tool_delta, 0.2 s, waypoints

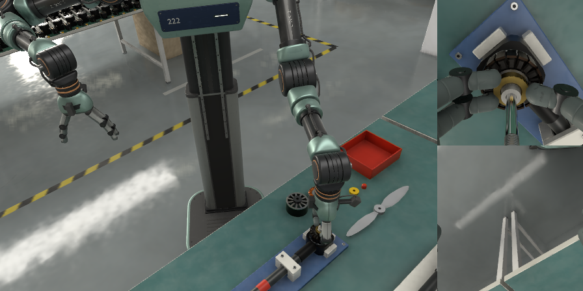R -431 574 782, 0 100 0, 100 0 4, 126, tips 0 -75 146, 12 74 147, -12 74 147. L 202 794 569, 0 100 0, -8 0 -100, 21, tips 0 22 129, 12 -15 131, -12 -17 131. Base. Camera 868, -6 64 77, 100 10 0

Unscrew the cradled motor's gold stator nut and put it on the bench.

R500500500500500500500 L499500500500500503504t500503500i500497500m500497500 B500500500
